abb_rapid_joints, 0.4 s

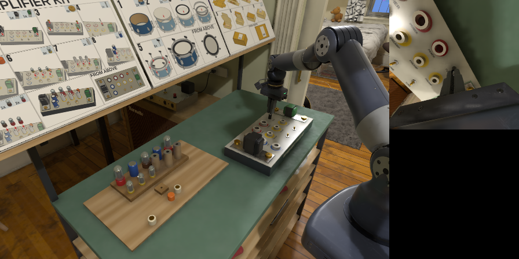R joints 23 64 46 0 70 65, 630 -237 94, -1 0 -100, 100 4 -1, 5. Torso joints 542. Base. Camera -27 611 647, 71 -46 -54, -56 -83 -2
MoveAbsJ [22.5,64.0,46.4,-0.2,70.1,65.3], vmax, fine, tool0;
g_MoveTo 5.0;
Set_torso [541.6];
Set_base [0.0,0.0,0.0];

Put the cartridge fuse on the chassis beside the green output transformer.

MoveAbsJ [22.6,64.8,46.3,0.0,69.5,65.2], vmax, fine, tool0;
g_MoveTo 0.3;
